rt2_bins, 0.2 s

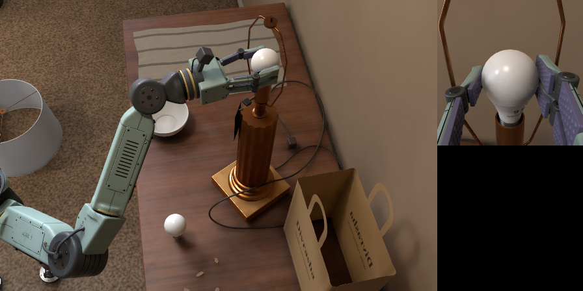R 898 37 556, 98 18 0, 18 -98 0, 56. Camera 695 -623 1338, 9 52 -85, 99 -16 0

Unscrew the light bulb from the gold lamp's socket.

0 129 127 128 128 128 171 150
